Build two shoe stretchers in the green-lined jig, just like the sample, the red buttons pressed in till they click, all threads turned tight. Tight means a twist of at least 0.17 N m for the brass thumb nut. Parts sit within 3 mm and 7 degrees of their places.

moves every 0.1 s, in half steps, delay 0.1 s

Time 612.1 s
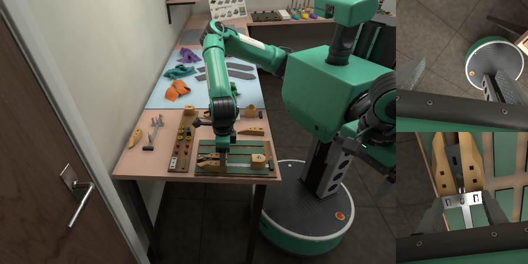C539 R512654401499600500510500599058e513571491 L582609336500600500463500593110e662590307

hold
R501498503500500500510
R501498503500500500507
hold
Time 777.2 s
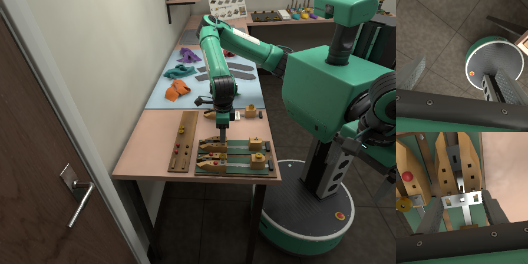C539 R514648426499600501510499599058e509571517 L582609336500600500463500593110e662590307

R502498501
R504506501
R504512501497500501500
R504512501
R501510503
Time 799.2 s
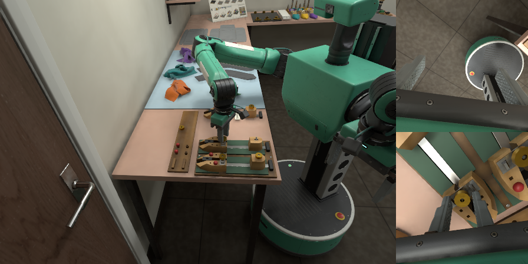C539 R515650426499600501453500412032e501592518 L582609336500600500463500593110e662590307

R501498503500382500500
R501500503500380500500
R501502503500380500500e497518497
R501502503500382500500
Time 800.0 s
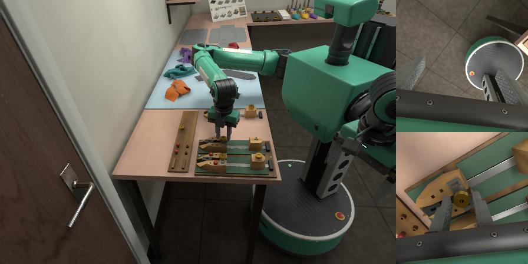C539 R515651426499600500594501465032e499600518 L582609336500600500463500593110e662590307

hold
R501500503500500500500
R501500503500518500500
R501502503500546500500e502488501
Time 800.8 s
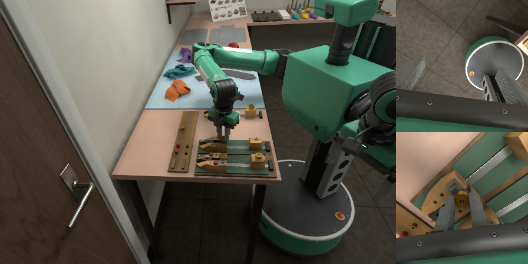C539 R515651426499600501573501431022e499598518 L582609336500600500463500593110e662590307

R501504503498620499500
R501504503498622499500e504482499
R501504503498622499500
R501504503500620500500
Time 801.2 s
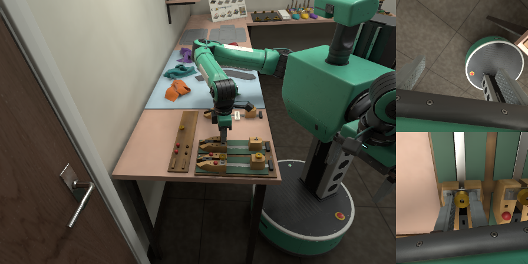C539 R515651426499600501492501400022e500594518 L582609336500600500463500593110e662590307

R501504503500620500500e505480497
R501504503498620499500
R501502503498620499500
R501502503500620500500e507476498
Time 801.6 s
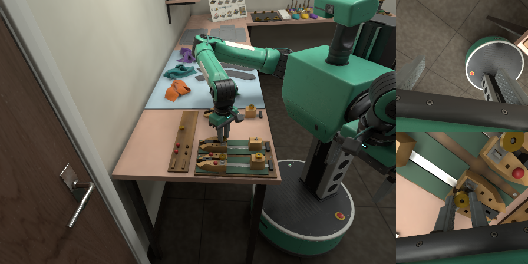C539 R515651426499600501417500444022e501590518 L582609336500600500463500593110e662590307

R501502503500622500500
R501502503500620500500
R501502503500620500500e510472495
R501502503500620500500
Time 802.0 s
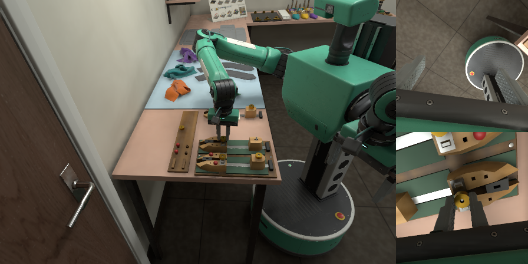C539 R515651426499600501405499530022e503584518 L582609336500600500463500593110e662590307

R501502503500620500500
R503502503500620500500e513470493
R503502503500620500500
R504502501500620500500
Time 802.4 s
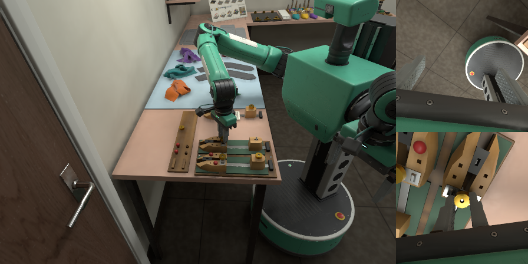C539 R515651426499600501465499594022e505578517 L582609336500600500463500593110e662590307

R504502501500620500500e516468490
R502502501500620500500
R502502501500610500500
R502502501498592499500
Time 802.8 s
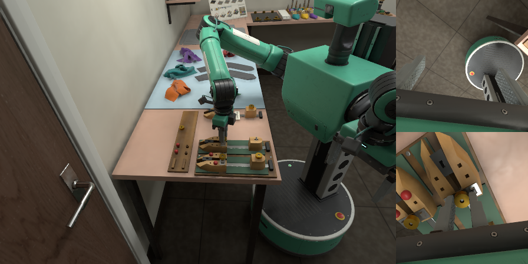C539 R514651426499600501551500586022e509570516 L582609336500600500463500593110e662590307

R502502501500562500500e511478491
R502502501500528500500
hold
hold
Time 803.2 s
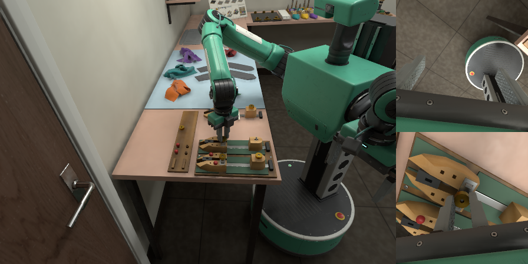C539 R514651426499600501585500553022e511566514 L582609336500600500463500593110e662590307

hold
R502502501500500500510
hold
hold
hold
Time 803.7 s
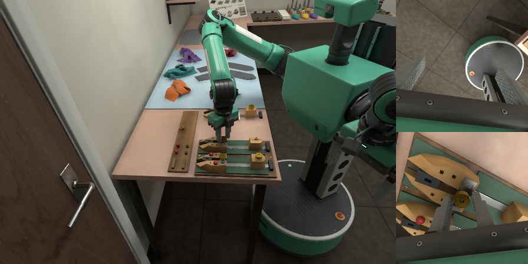C539 R514651426499600501585500552032e511566514 L582609336500600500463500593110e662590307

R501494504498482499500
R501490504498454499500
R501490503500424500500
R501494503500398500500
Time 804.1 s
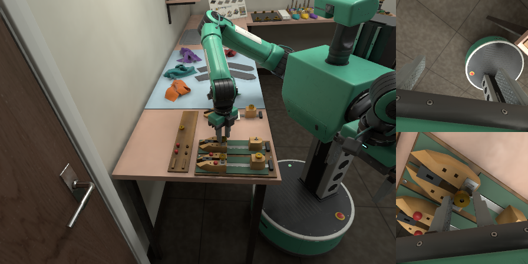C539 R514650426499600501576500565032e511567515 L582609336500600500463500593110e662590307

R501498503500386500500
R501500503499382502500e484534505
R501500503497382501500
R501498503500380500500
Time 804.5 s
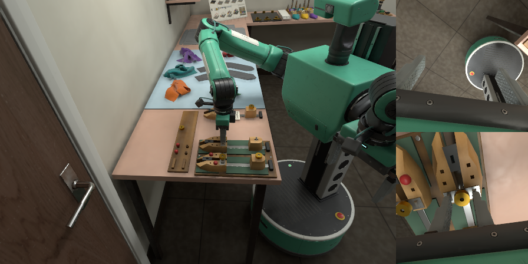C539 R515650426499600501504499600032e507574517 L581609336500600500463500593110e662590307

R501500503500380500500e487532500
R501500503500382500500
R501498503500382500500
R501498503500380500500
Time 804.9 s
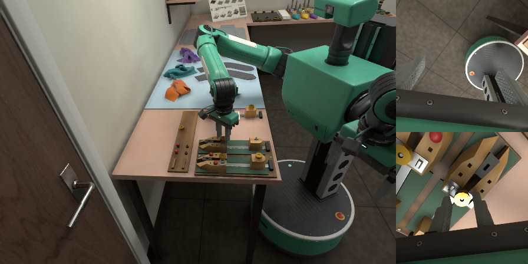C539 R515650426499600501424499565032e504581518 L582609336500600500463500593110e662590307

R499500502500380500500e490526499
R501500503500380500500
R502498501500382500500
R501500503500382500500e493524502
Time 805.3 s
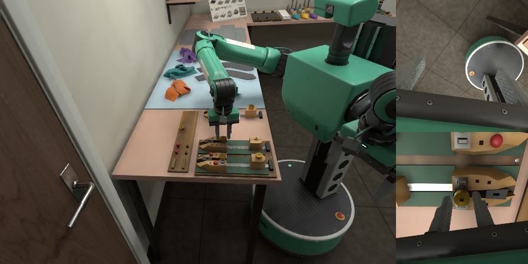C539 R515650426499600501402499481032e502587518 L582609336500600500463500593110e662590307

R501500503500380500500
R501498503500380500500
R501498503500382500500
R499498502500382500500e495518503
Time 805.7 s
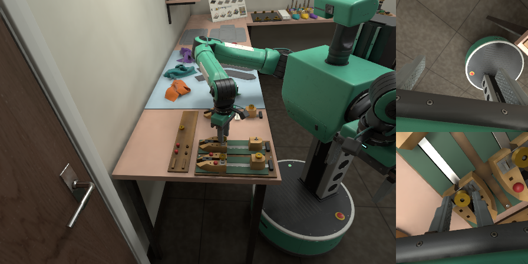C539 R515650426499600501454500411032e500593518 L582609336500600500463500593110e662590307

R501500503500382500500
R501500503500380500500
R501502503500380500500
R501502503500380500500e497518497
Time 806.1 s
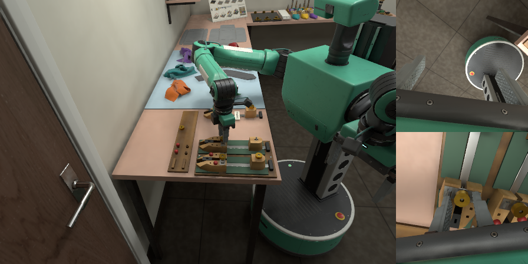C539 R515650426499600501540501408032e499597518 L582609336500600500463500593110e662590307

R501502503500392500500
R501500503500410500500
R501500503499438502468
R501500503499472502500
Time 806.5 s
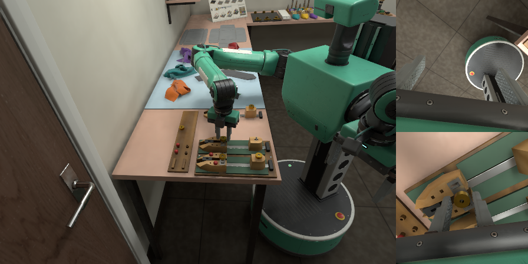C539 R515651426500600501594501465032e499601518 L582609336500600500463500593110e662590307

hold
hold
R501500503500516500500
R501500503500546500500
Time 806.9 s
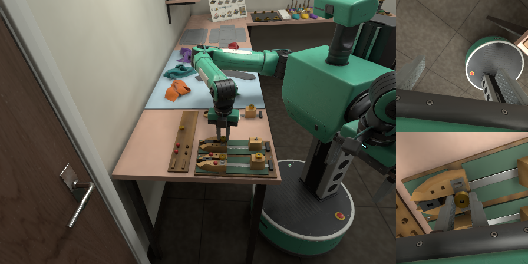C539 R515651426499600500597501477022e498602518 L582609336500600500463500593110e662590307

R501502503500578500500e503486499
R501502503500602500500
R501502503500614500500
R501502503500620500500
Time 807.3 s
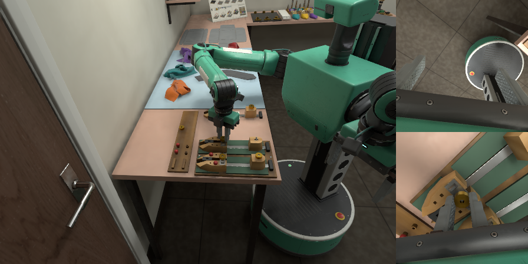C539 R515651426499600501573501431022e499599518 L582609336500600500463500593110e662590307

R501502503498620499500e504480501
R501502503498620499500
R501502503498620499500
R501502503498620499500
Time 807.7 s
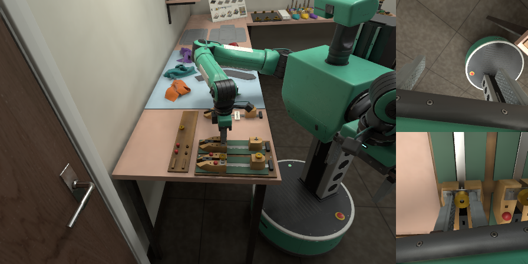C539 R515651426499600501492501400022e500595518 L582609336500600500463500593110e662590307

R501502503498620499500e505482497
R501502503498620499500
R501502503500620500500e506476500
R501502503500620500500
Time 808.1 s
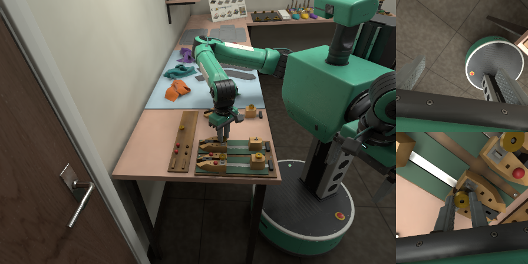C539 R515651426499600501417500445022e501591518 L582609336500600500463500593110e662590307

R501502503500618500500
R501502503500620500500e507476498
R501502503500620500500
R501502503500620500500
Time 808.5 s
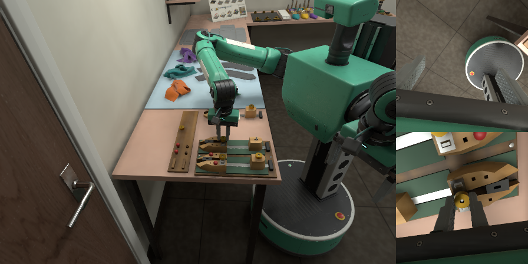C539 R515651426499600501405499531022e502586518 L582609336500600500463500593110e662590307

R501502503498618499500e511472497
R503502503500618500500
R503502503500620500500
R503500503500620500500
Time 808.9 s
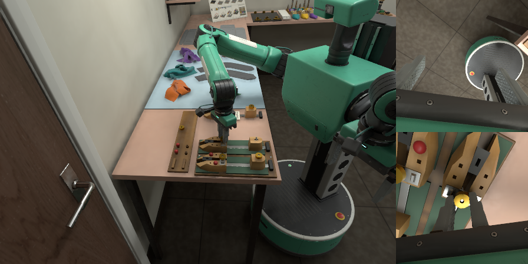C539 R515651426499600501464499593022e505579517 L582609336500600500463500593110e662590307

R503500503500620500500e515466492
R503500503500620500500
R501500503500608500500
R501500503500590500500
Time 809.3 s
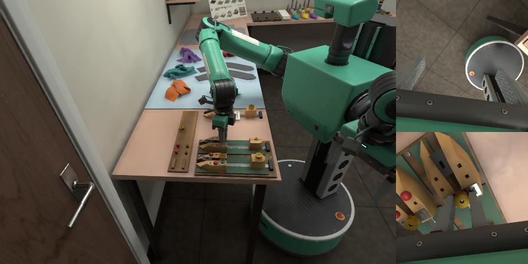C539 R514651426499600501552500586022e508572516 L582609336500600500463500593110e662590307

R502500501500562500500
R502500501500528500500
hold
hold
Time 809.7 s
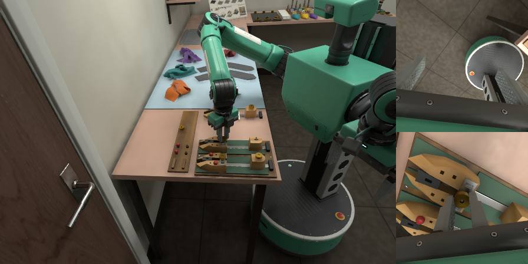C539 R514651426499600501585501553022e510568515 L582609336500600500463500593110e662590307

R501500503500498500510
hold
hold
hold
